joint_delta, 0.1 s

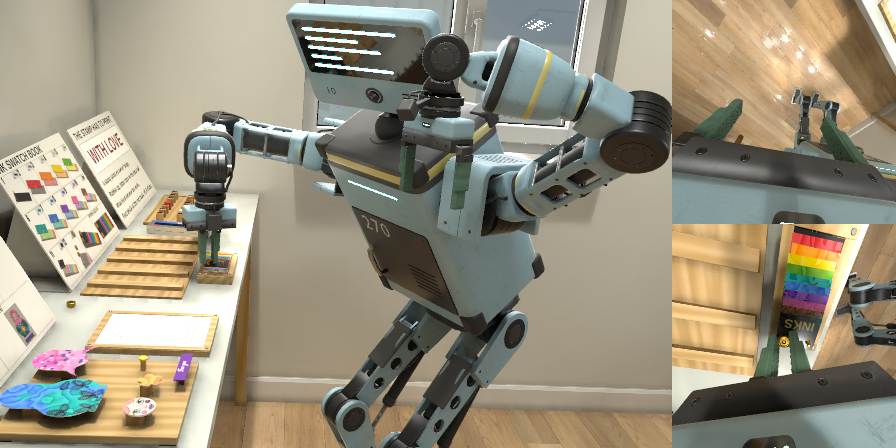R joints 131 55 -101 122 -87 84 165, 440 -238 854, 0 0 -100, -99 15 0, 15. L joints 33 122 37 117 -43 103 -137, 327 338 1135, 0 0 -100, 0 -100 0, 110. Torso joints 330. Base. Camera 1059 1113 1378, -56 -78 -28, -82 56 7

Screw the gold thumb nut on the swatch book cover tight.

R499500501500500500489493 B500500500
